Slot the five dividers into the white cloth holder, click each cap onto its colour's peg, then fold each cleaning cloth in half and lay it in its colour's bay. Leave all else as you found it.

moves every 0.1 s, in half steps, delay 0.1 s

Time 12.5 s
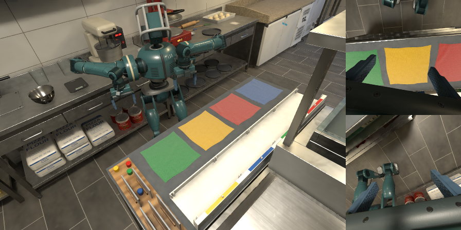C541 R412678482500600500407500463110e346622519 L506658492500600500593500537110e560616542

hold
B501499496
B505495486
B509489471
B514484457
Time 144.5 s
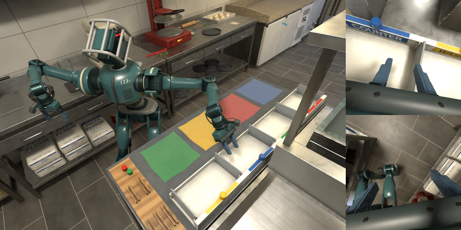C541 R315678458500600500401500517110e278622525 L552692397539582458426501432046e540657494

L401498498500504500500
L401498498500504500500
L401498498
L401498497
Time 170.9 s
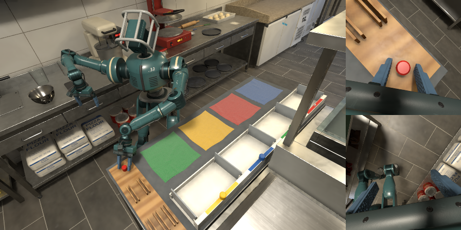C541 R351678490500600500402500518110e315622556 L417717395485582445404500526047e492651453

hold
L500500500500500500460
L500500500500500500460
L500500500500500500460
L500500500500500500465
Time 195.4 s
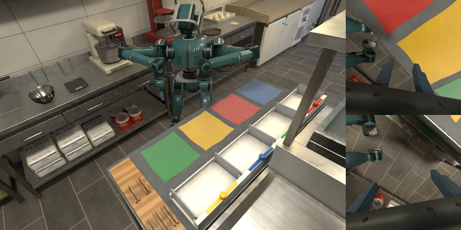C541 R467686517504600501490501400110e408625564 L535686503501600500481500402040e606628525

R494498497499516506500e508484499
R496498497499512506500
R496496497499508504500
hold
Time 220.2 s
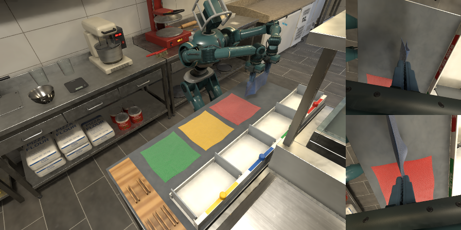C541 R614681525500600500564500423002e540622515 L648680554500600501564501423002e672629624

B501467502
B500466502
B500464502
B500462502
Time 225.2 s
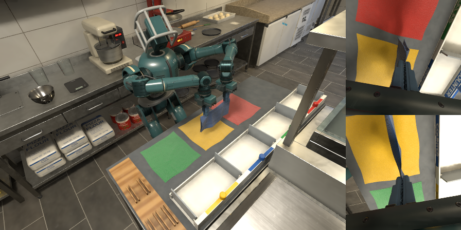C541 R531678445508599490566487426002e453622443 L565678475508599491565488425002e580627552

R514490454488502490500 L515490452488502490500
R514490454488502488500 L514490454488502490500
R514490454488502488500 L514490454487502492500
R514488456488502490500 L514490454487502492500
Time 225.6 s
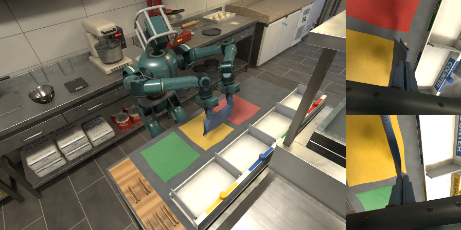C541 R534676436516597481563476426002e451621442 L568676466515597483563477426002e578627548

R516488456488502490500 L515490452488502490500
R518490456488502490500 L516490454488502490500
R518492456488502490500 L518490455486502489500
R522494457486502487500 L520492457486500489500
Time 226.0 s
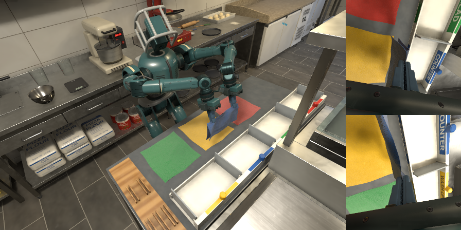C541 R538674426522594473560465428002e451622442 L572674456521594474560466428002e575627543

R526496458484500487500 L522494457484500487500
R528498458484500487500 L526498458484500487500
R529498461484500485500 L530498459484500487500
R531498463484500485500 L532500459482500487500
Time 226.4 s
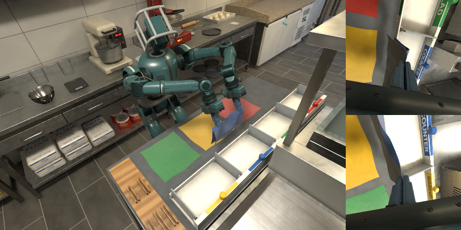C541 R543674418531588463556452432002e452623442 L577673447530589464557453432002e574628540

R531500463484500487500 L532500459482500487500
R533500461482500487500 L531500461482500487500
R533500461482500485500 L531500461482500485500
R531500463484500485500 L531502461482500485500
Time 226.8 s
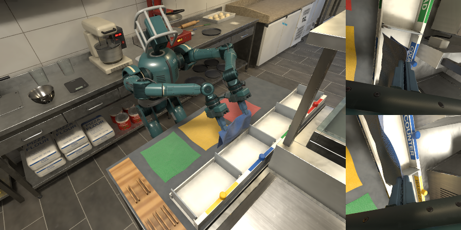C541 R550674410539579452550439439002e454625442 L584673439538580454551440439002e573630538

R531502463484500487500e513506504 L529502461484500487500e492506488
R531504463484500487500 L529504463484500489500
R533506465486500487500 L529504463484500489500
R531508465488500490500 L531510463486500489500
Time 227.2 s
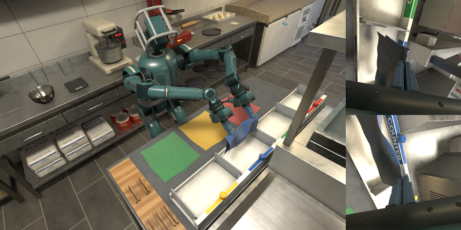C541 R556674402545570444544428446002e458627443 L590674431545571445545429446002e572632536

R531510465488500490500 L531510463488500488500
R529510464488500490500 L529512464488500488500
R529510464488500488500 L529510464486500489500
R528512466488498488500 L527512464486500489500
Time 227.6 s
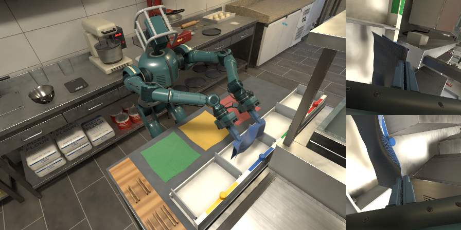C541 R562677395550561439539421453002e462632444 L596676423550562439539421452002e570637531

R526516468488500490500 L528514466486500489500
R526520470489500492500 L524520470489500492500
R523522474491500492500 L523524474491500492500
R520528477493500495500 L519530475493500495500
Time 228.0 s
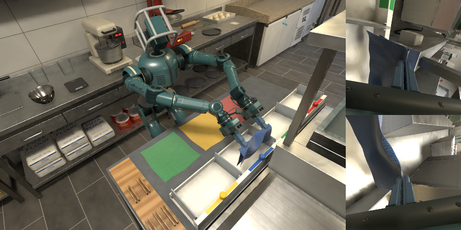C541 R567681388554553435534415459002e467639446 L602680417554553435534415459002e567642527

R516532478495500495500 L516534478494500497500
R513528484 L513530484496500497500
R508522489496500497500 L510522490
R505512497 L503512494
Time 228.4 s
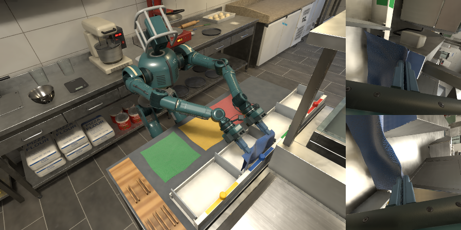C541 R570687385555550433532414461002e471645448 L605686413555550433532414461002e564648523

L502504498498500500500
L500498500
hold
hold
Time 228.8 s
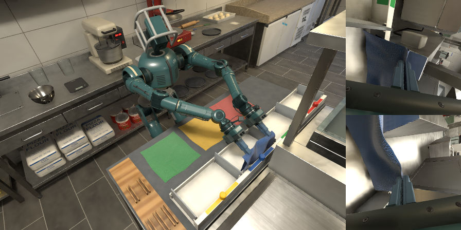C541 R570687385555550433532413462002e471645448 L605686413555550433532413462002e563648523

hold
hold
hold
hold
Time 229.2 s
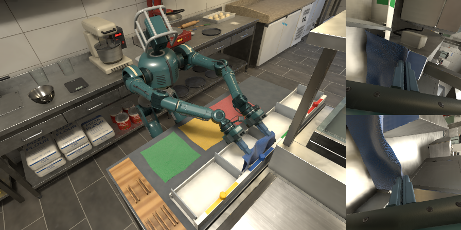C541 R570687385555550433532413462002e471645448 L605686413555550433532413462002e563648523

hold
hold
hold
hold
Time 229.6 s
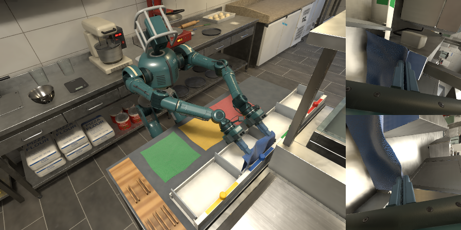C541 R570687385555550433532413462002e471645448 L605686413555550433532413462002e563648523

hold
hold
R500506500 L500506500
R500512500 L500514500
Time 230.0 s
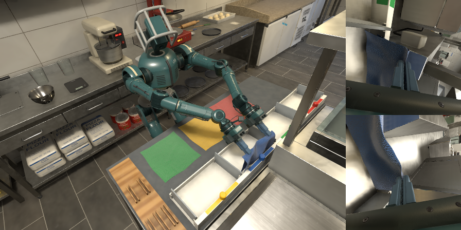C541 R570687385555550433532413462002e471645448 L605686413555550433532413462002e563648523

R500520500 L500520500
R500522502502500500500 L498522502
R495522507505500505500 L495522507506500503500
R490518512509500508500 L490520512511500508500
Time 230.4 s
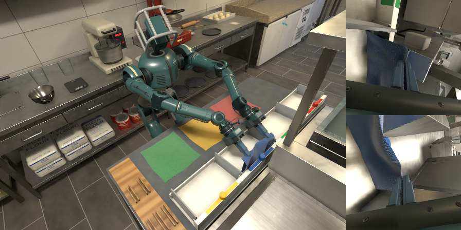C541 R570692385554552434533414460002e471647448 L604691414555551434532414460002e563650523

R487518516512500510500 L487516518512500510500
R485516518514500511500e496488497 L484516520512500510500e508488503
R487518518512500510500 L487518518512500510500
R485518518512500510500 L487520518512500510500
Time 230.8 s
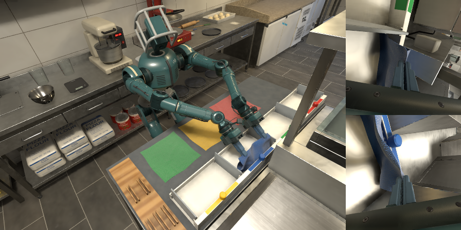C541 R567695389550561439539421453002e470645447 L601694417551561439539420453002e565649524

R487522518512500510500 L485522518512500510500
R487520518512500510500 L485522518512500510500
R487522518512500510500 L485520516512500510500
R485520516512500510500 L487520516512500510500
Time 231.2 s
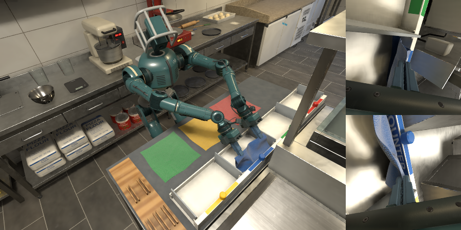C541 R564700393546570445544428446002e469646447 L598699421546569444544428447002e565649525

R487520516510500510500 L487520516513500508500
R487520516511500508500 L487522516513500508500
R487522516510500510500 L487522516512500510500
R487522516512500510500 L487520516510500510500
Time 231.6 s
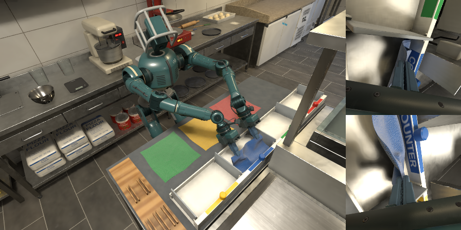C541 R561704396541577450549436441002e469647446 L595703424541577451549436441002e565650525

R487520516512500510500 L487520516511500508500
R487520516513500508500 L487520518513500508500
R487520516511500508500 L487520516512500510500
R485522516510500510500 L487520516510500510500
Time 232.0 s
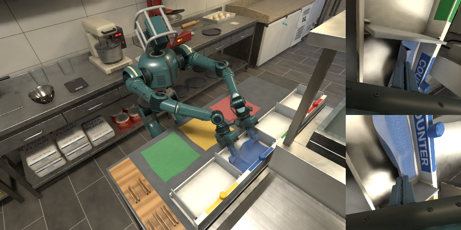C541 R558708399535583457553444436002e469648446 L593707428535583457553445436002e565651525

R487520516510500510500 L487522516510500510500
R487520516512500510500 L487522516513500508500
R487520516513500508500 L487520516513500508500
R487520516511500508500 L487518516511500508500
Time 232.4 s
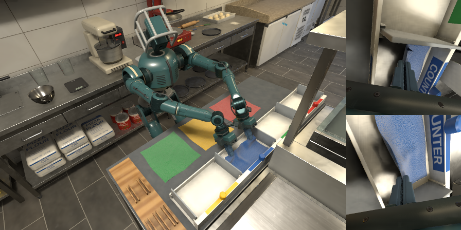C541 R556712402530589464556454432002e470650447 L590712431530589464556454432002e564652524

R490518512509500508500 L489516514509500508500
R494512511507500507500 L494512509507500505500
L495508505
R498502502
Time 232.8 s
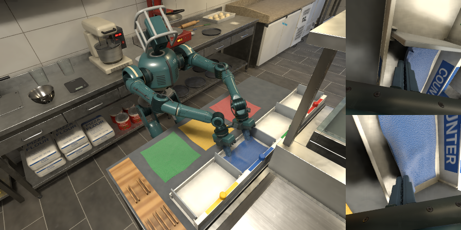C541 R554715405525591469558460430002e471651448 L588714433526591469558459429002e564653524

hold
hold
R500500502502500502500 L500500502502500502500
R497502504504500503500 L497502504505500505500
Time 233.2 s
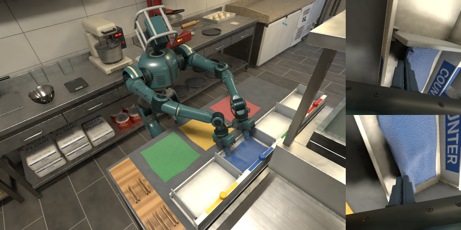C541 R554715405525592469558460429002e471651448 L588715433526592469558460429002e564653524

R497504508507500505500 L495504505507500505500
R493504505509500506500 L495506507507500505500
R495502505507500505500 L495504505507500505500
R497502506505500505514 L497502506505500505514
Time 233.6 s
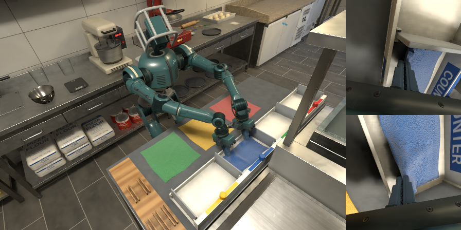C541 R553716406522594474560466427002e473652449 L587716435522594474560466428002e562654522

hold
hold
L500500500
hold
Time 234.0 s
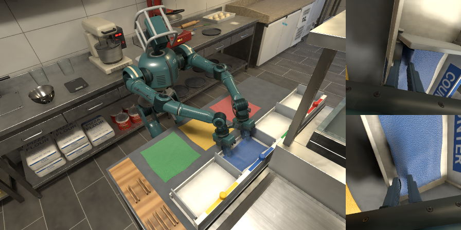C541 R553716406520595475560468427016e474652450 L587716435521594474560467427016e562654522

hold
R498498500 L500498500
R495486503 L498486502
R495472505 L495470505
R492454511 L492454511
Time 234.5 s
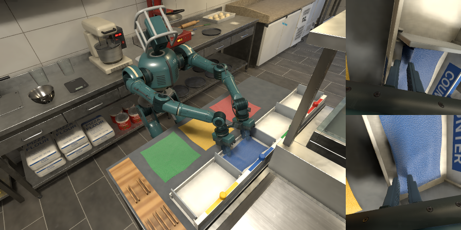C541 R552714407520595475560467427016e472650448 L587713435521594474560467427016e563652523

R487444514 L489444516
R480442519502500502500 L484440522504500503500
R477444524504500503500 L479444525
R476446530505500505500 L477448528506500503500
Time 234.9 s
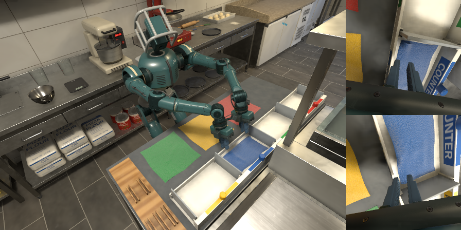C541 R549702411520595476560468427016e466642445 L583701439520595476561468427016e567645527

R472450532505500505524 L476450534505500505524
R469462537505500505500 L469460537507500505500
R462474540507500507500 L468474543509500506500
R459488548509500508500 L461488548509502508500
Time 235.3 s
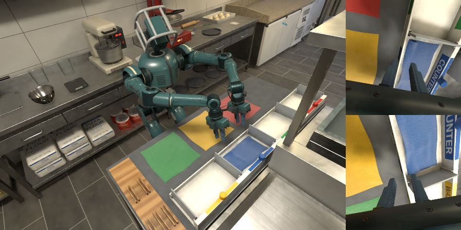C541 R543693418516596479561474426040e460636442 L577693447517596480562474426035e571640533

R456496551511500508500 L460496552509500508500
R456502553511500508500 L458502553511500508500
R456502553510500510500 L456502553513500508500e515490527
R454502553510500510500 L456502553510500510500e514488523
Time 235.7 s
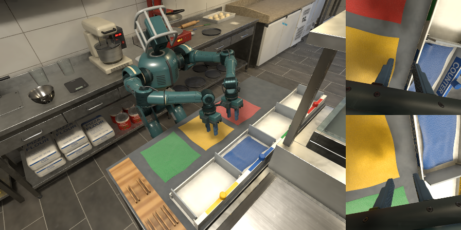C541 R534693429511598486562482424040e453633439 L568692458511598486563482424040e575638539

R454500553511500508500 L458502553510500510500
R454502553511500508500e473488493 L458502553511500508500
R456502551510500510500 L458502553511500508500
R456500551510500510500 L458502555511500508500
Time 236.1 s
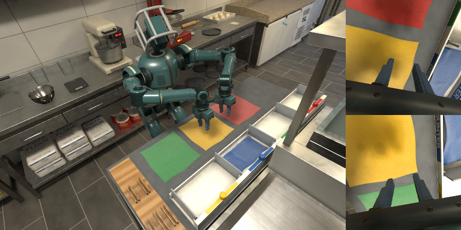C541 R524693440505600493563491423040e447631438 L559693469505600493563491423040e578637544

R456500551511500508500 L460502554511500508500
R462500542509500508500 L464500544509500508500
R472502532 L474500532507500505500
R487500518504500503500 L485500518
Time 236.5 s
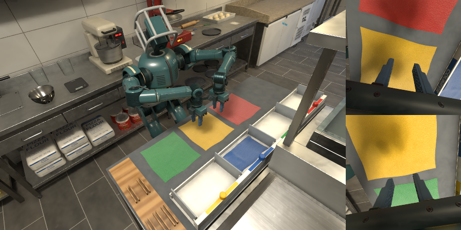C541 R517693449501600499564499423040e443630437 L552693478501600499564499423040e580637547

hold
R500500500
hold
hold
hold
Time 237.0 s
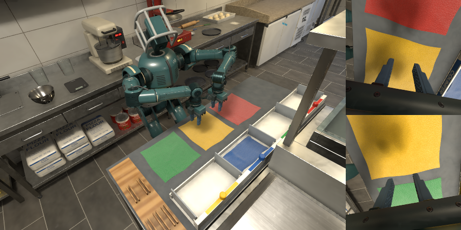C541 R516693450500600500564500423040e443631436 L551693479500600500564500423040e580636547

R500512500 L500512500
R500524500 L500524500
R500538502 L502536500
R500546502 L502544500
R499550504 L502550502
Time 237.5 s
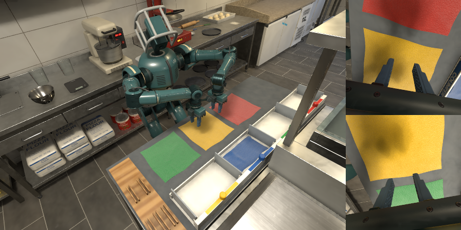C541 R516699450500600500563500423040e444634436 L551698479500600500564500423040e581640547

R500550502 L500550502
R500550502 L500550500500500502500
R500550502 L500550500
R502550500 L500550500
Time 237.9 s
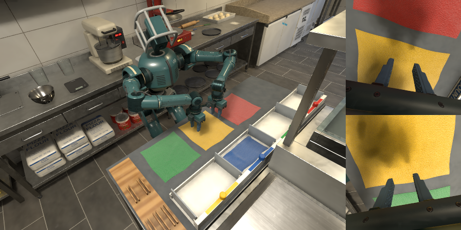C541 R516709451500600500564500423040e445639435 L551709479499600500564500423040e581645547

R502550500 L500548500
R500542500 L500540500
R500530500 L500530500
R500516500 L500516500
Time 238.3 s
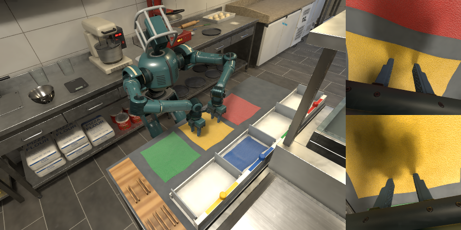C541 R516719451500600500564500423040e446643435 L551718479499600500564500423040e581649546

L500506500
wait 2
R500500500 L500500500
R500504500 L500504500
R500506500 L500506500
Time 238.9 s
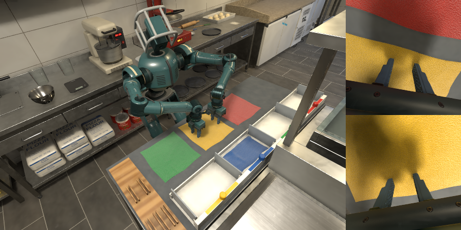C541 R516720451500600500564500423040e446644435 L551720479500600500564500423040e581650546

R500508500 L500508500
R500506500 L500506500
R500508500 L500508500
hold
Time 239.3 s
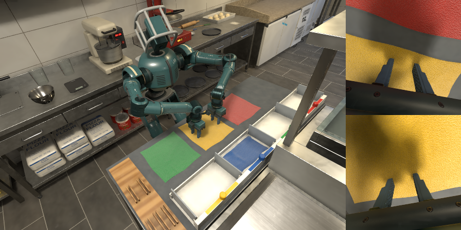C541 R516721451500600500564500423040e446644435 L551720479500600500564500423040e581650546

R500508500
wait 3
R500506500
hold
hold
R500506500500500500494 L500508500502500500494
hold
hold
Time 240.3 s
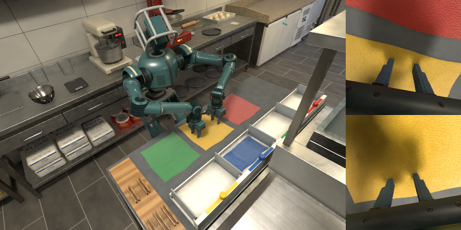C541 R516721451500600500564500423035e446644435 L551720479500600500564500423035e581650546

L498506502
R500508498500500500495 L498506502500500502495
hold
R500506498 L500508502
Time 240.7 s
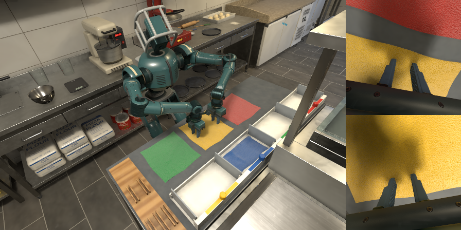C541 R516721451500600500564500423031e446644435 L551720479500600500564500423030e581650546

L500508502502500500500
R500506498500500500493 L500508502502500500494
hold
hold
